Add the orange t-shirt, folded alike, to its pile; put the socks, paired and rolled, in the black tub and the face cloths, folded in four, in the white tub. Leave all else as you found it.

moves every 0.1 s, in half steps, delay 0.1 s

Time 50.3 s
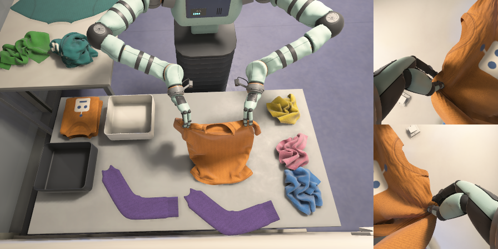C564 R495703350501582442536446424000t515537603i519549606m505544604e419653416 L554703352501581442533555577000t514463603i517451606m502458603e626654423

R500532544507500500500 L500532544507500500500
R500532544507500500500 L500532544507500500500
R500532544507500500500 L499532542507500500500e501512502
R499532542507500500500 L499534542506500499500e501514502
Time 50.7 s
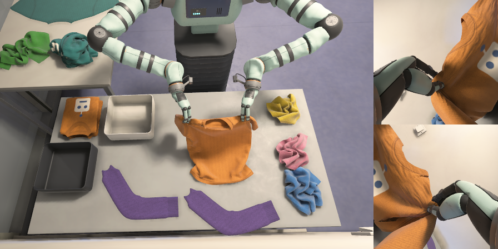C564 R495711360501585447536450421000t515537603i519549606m505544604e418657417 L554711361501585447532550580000t514463603i517451606m502458603e628657425

R498532540507500500500 L498532540506500499500
R498532540509500499500e499516503 L498532540509500499500
R498534540509500499500e499516503 L500532539509500499500
R500532539507500500500e499520503 L501532541507500500500
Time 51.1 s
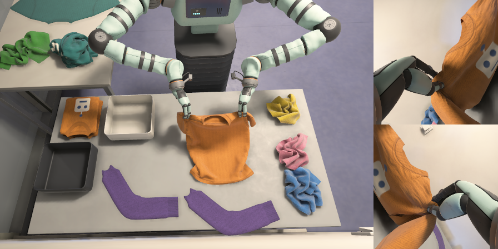C564 R494719368501588452536455418000t515537603i519549606m505544604e417661418 L554719370502587451533545583000t514463603i517451606m502458603e628662426

R501532541507502500500e501526502 L498532540507498500500
R501534541506502499500e501526502 L498534540507496500500
R498536540506502499500 L500534539505496501500
R498534540506504499500 L500534539506496503500
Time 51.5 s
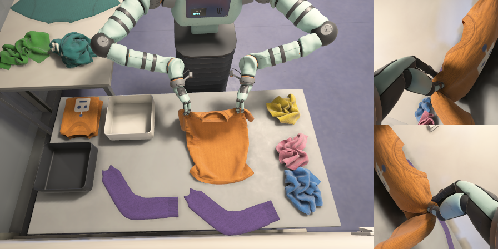C564 R494727377501590456535459416000t515537603i519549606m505544604e417667419 L554727378502590456530542586000t514463603i517451606m502458603e629668427

R500534539506504499500 L500536539505498501500
R500536539506504499500 L500536539505498501500
R499536538506504499500 L499536538507496500500e496528505
R498534536506504499500 L498534536505496501500e493526504
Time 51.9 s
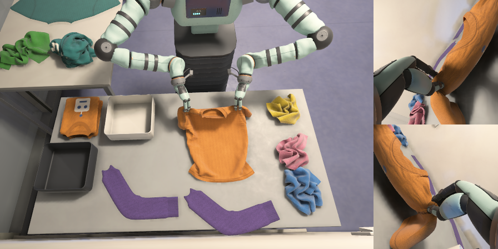C564 R494735385500592461531462413000t515537603i519549606m505544604e417675421 L554736387502592460528538588000t514463603i517451606m502458603e629675429

R499532535506504499500 L498532536505496501500e497526506
R499530535506502499500 L499530535508496502500
R498528533506502499500 L500528532
R499526531506504499500e506522506 L499526531505496501500
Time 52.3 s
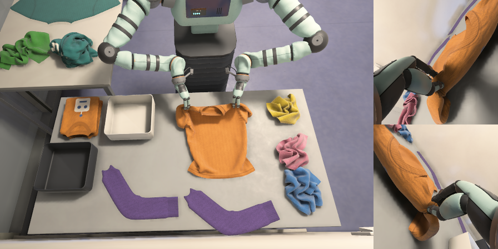C564 R494743393501594465529466410000t515537603i519549606m505544604e417682424 L554743394501593464525534591000t514463603i517451606m502458603e628681431

R501524530506504499500e507520505 L499524531505496501500
R500522528506506499500e504522507 L500522528505496501500
R499520526506506499500e503522510 L501520525505494501500
R498520524506506499500e503522510 L500520523505494501500
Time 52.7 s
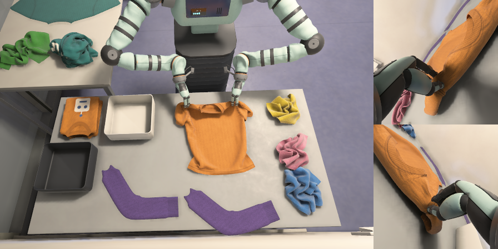C564 R494749399500595469525470408000t515537603i519549606m505544604e418687425 L554749400501595468521531593000t514463603i517451606m502458603e627687433

R500518523505504497500e503520510 L498518524506494503500
R500516523503504498500e502518508 L500516523506494503500
R499514522504506500500 L499514522505496501500
R499514519506506499500 L499514519505496501500
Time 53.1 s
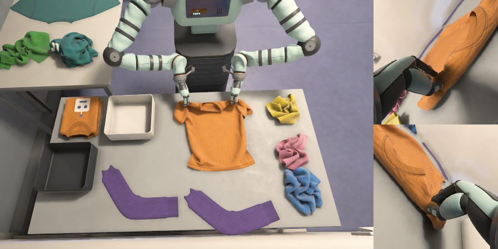C564 R493753404500596473521473406000t515537603i519549606m505544604e419691428 L553753405501596473517527595000t514463603i517452606m502458603e627691435

R500506512 L500506512
hold
hold
hold
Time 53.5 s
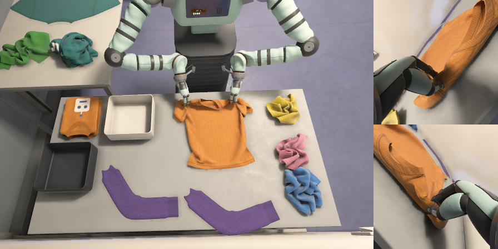C564 R493754405501597474519475405000t515537603i519549606m505544604e419693428 L553754406500597474515526595000t514463603i517452606m502458603e627692436

hold
hold
R500498500
hold
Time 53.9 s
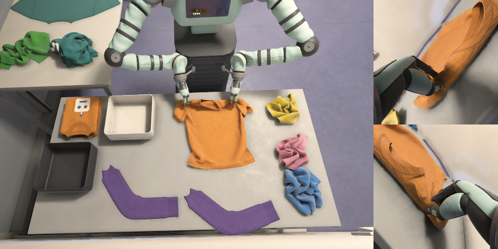C564 R493754405500597474519475405000t515537603i519549606m505544604e419693428 L553754406500597474516526595000t514463603i517452606m502458603e627692436

hold
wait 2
R499498505t503530481i497475487 L500498504502498499500t504469481
R499498510503500501500t501520490i498482492m499496498 L501498509t502479489i499519491m502504498
R500496512504500500500t498501499i499495498m499504501 L500496512503500501500t499498499i500505498m501496501
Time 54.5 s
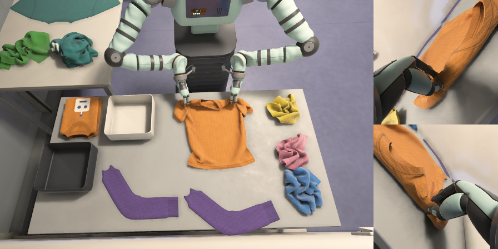C564 R493754405500597475519475405000t515537603i519549606m505544604e419693429 L553755406501597475515525596000t514464603i517452606m502458603e627692436

R501496511504500500500t498493502i500500499m499506502 L500496512503500501500t498505501i500501499m501495502
R501496509t498486502i502506500m500512502 L499496510504500500500t498513501i500494499m501488502
R499494510503500501500t498490501i501503500m500507501 L499496510t498508501i500499499m502494501
R500494512504500500500t499490500i500507500m500507500 L500494512503500501500t499510500i500493500m501492500e500494496
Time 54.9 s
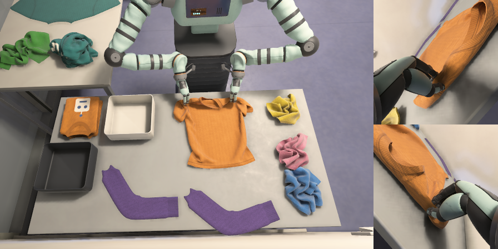C564 R493754407500597477519478404010t513529605i518551605m503551605e418693429 L553754409501597477515522596008t513471604i518450605m503450605e627692437

R500494512504500500500t500498500i500501500m500501500 L500494512504500500500t500503500i500498500m500498500
R499492514504502500500t500494500i500506500m500505500 L500492512506500499500t500507500i500493500m500494500
R499488514507502500500t500498500i500503500m500502500 L499488514507498500500t500502500i500497500m500498500
R500484516509502499500t500494500i500507500m500506500 L500482516508496502500t500507500i500493500m500493500
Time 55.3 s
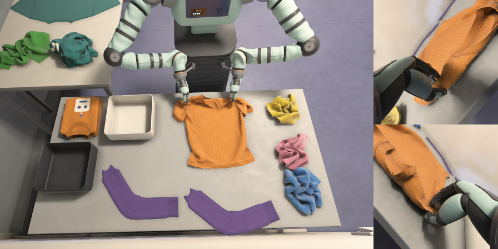C564 R493753410500598481518482403021t512522604i518556605m503556605e418693429 L553753411501598481515519597020t512477604i518445605m504444605e627691436

R499478514509502499500t500498500i500502500m500502500e499490494 L499478514510496501500t500502500i500498500m500498500
R500476512510504501500t500494500i500505500m500506500e499486491 L500476512509498499500t500506500i500494500m500494500
R500474507510504501500t500498500i500501500m500502500e500488493 L500474507509498499500t500502500i500498500m500498500
R499472503512504500500t501496500i500504500m500504500e498484492 L499472503512496500500t500505500i500495500m500496500
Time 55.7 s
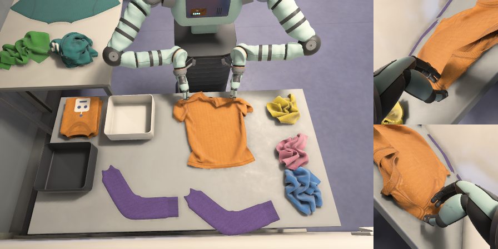C564 R493749413500599489516489402030t512518604i518561605m503561605e417691428 L553749414501599488512512599030t512482604i518439605m504439605e628689436

R498472501512504500500i500502500m500502500e499480489 L501472502512496500500t500502500i500498500
R499468498512504500500t500497500i500504500m500503500 L500466500512496500500t500503500i500497500m500497500
R501464497512504500500t500498500i500502500 L501464497513496499500
R498462497514504501500t500497500i500503500m500503500 L502462496513496499500t501503500i500498500m500497500
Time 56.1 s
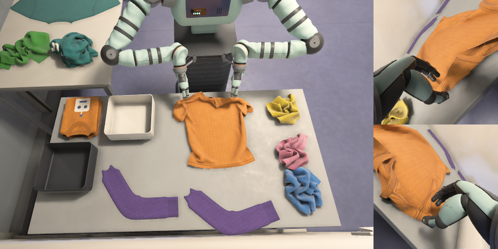C564 R493743413500600498513498401036t513515604i518564605m503564605e417686426 L553743414501600497509503600036t512485604i518436605m504436605e629685434

R497460495514504501500 L502460496513496499500i500498500
R497458495513504502500t500497500i500502500m500502500 L503458494513496499500t500503500i500498500m500498500
R496456493513504502500i500502500m500502500 L505456493512496500500i500498500m500498500
R495452491512504500500t500498500i500502500 L504454491512496500500t500502500i500498500
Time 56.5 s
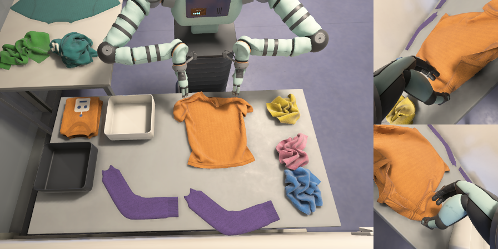C564 R492734411499600508510508401041t513512604i518566605m503567605e416678423 L554734413501600508506492600041t513488604i518434605m504433605e630677431

R496450489512504500500t500498500i500502500m500502500 L506450490513496499500t500502500i500498500m500498500
R495448487514504501500t500498500i500502500 L506448487513496499500t500502500i500498500
R494446485514504501500t500498500i500502500m500502500 L506446487513496499500t500502500i500498500m500498500
R494442485513504502500t500498500 L505442485513496499500t500502500i500498500
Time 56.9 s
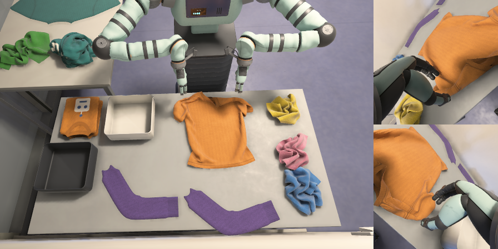C564 R491723409499598518507518402046t512510604i518568605m503568605e415667420 L555724410501599517503483598045t512490604i518432605m503432605e630666428

R495440482513504502500t500498500i500502500m500502500 L506440483514496501500t500502500i500498500m500498500
R493438479512504500500m500502500 L507438480513496499500t500502500m500498500
R493436479513504499500t500498500i500502500m500502500 L509434479513496499500t500502500i500498500m500498500
R492432474514504501500m500502500 L509432476513496499500m500498500
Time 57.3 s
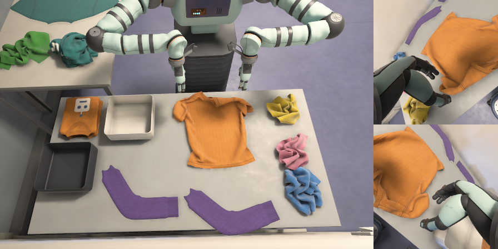C564 R490710405499596527504527404049t512508604i518570605m503571605e414655420 L557711406500596527500473596049t512492604i518430605m503429605e631654428

R492436474513504502500 L509436476512496500500
R497460486 L504460486
R499484498 L501484497
hold
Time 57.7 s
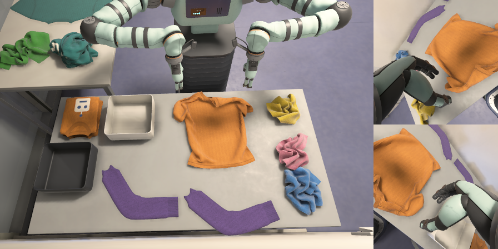C564 R489700400499594535502535406052t512507604i518571605m503572605e414649420 L558700402499594534498466594052t512493604i518429605m503428605e631648428

hold
hold
hold
L500500500
hold
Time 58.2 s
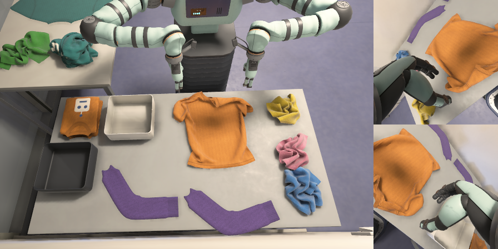C564 R489700401499594534502534406052t512507604i518571605m503572605e414649420 L558700402499594534498466594052t512493604i518429605m503428605e631648428

L501500502
hold
hold
hold
R496512500498486497500 L512516498497508502500m500501500
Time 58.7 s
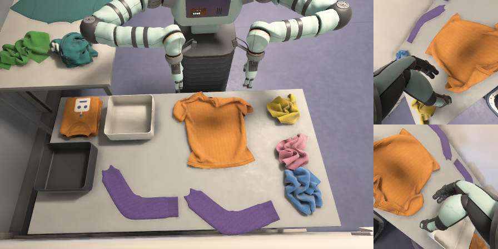C564 R489700401499594534502534406052t512507604i518571605m503572605e414649420 L558701402499594534498466594052t512493604i518429605m503428605e631648428

R490526499494470494500 L525534495492518502500t500499500i500501500m500501500
R488532500493466495500 L529540495490522503500m500502500
R489530501493466495500m500499500 L528542493490524503500t500498500i500502500m500502500
R489530501493464492500 L527542494490524503500t500495500i500504500
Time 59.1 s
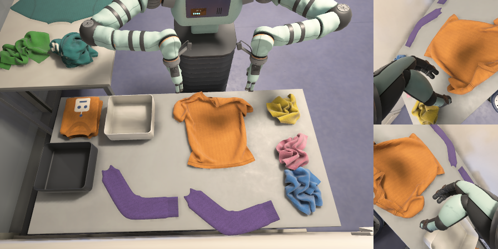C564 R487705400496595531519531407052t512507604i518571605m503572605e410655423 L563707401501595530509470595051t512492604i518429605m503429605e636654433

R489532501493464492500 L525540495489522504500t500498500i500502500m500502500
R491532501494466494500 L522540494489522504500t500494500i500504500m500502500
R491532501494466494500 L520540495490522503500t500499500i500501500m500502500
R491532501492466493500 L520540495490522503500
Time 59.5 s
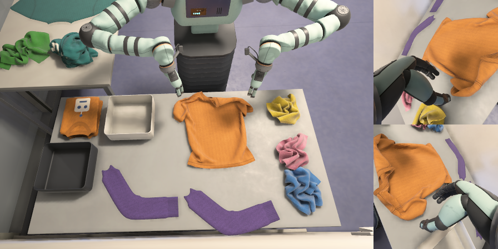C564 R485713400494597525545525414052t512507604i518571605m503571605e405664429 L568717399503598522527478594045t513489604i518432605m503431605e642661441

R491532501492466493500 L519540496490522503500
R492532502494466494500t500501500 L517540497489522504500m500501500
R492532502494464494500i500499500 L515538498489522504500t500499500i500501500m500502500
R492532502492464493500 L513538499490522503500t500495500i500503500
